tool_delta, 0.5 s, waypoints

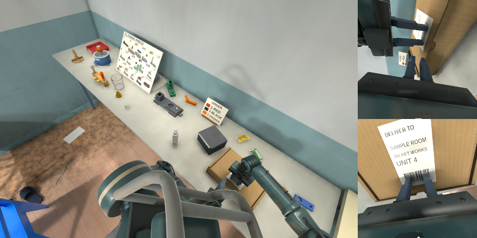R 324 840 285, 1 100 1, 66 0 -75, 31. L 250 821 266, 52 29 80, -24 95 -19, 12. Base. Camera 931, 3 78 63, 100 -4 0

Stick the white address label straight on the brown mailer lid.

R500503479500500500540 L474480501500500500545
